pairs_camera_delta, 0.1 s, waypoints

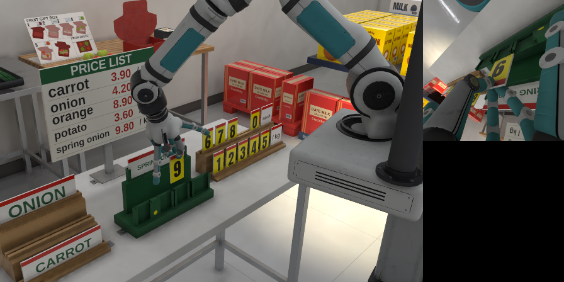R -105 36 1303, 25 69 68, -72 -33 61, 4, tips 0 -10 147, 108 -35 133, 6 7 147, -7 7 147, -105 -34 136. Base. Camera 809, 2 -90 -43

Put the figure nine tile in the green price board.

position x=-40 y=+16 z=-36 rotation rx=-0.2 ry=+0.0 rz=-0.1 grip=-4 thumb thumb_x=+0 thumb_y=+3 thumb_z=-1 index index_x=+0 index_y=+0 index_z=+0 middle middle_x=-3 middle_y=-2 middle_z=-2 ring ring_x=+3 ring_y=-2 ring_z=-2 little little_x=-2 little_y=+0 little_z=-1 | base forward=+0 left=+0 turn_left=+0.0
